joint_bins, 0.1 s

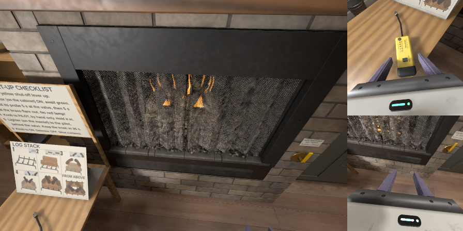R joints -42 37 -20 128 -36 -41 -115, 327 -250 758, 79 0 -62, 0 -100 0, 60. L joints -26 15 8 55 -87 -13 132, 194 525 485, 48 47 -74, 70 -71 0, 92. Torso joints 387. Base. Head 6 40. Camera 155 8 1366, 76 7 -64, 10 -100 0

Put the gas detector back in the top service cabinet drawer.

128 128 128 128 128 128 128 119 128 128 128 128 128 128 127 183 128 128 128 128 128 128
